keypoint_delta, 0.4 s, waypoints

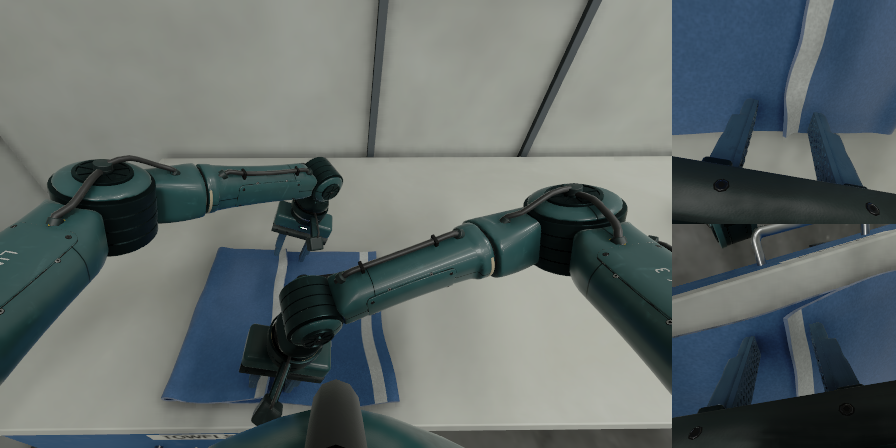R -98 483 175, -34 94 -1, -94 -34 0, 44. L -101 479 440, -36 93 3, -93 -36 0, 44. Base. Head 0 42. Camera 1334, 0 67 74, 100 0 0

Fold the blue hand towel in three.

R606469501560498501553528500 L605468499553529499560499499 B500500500 E500499
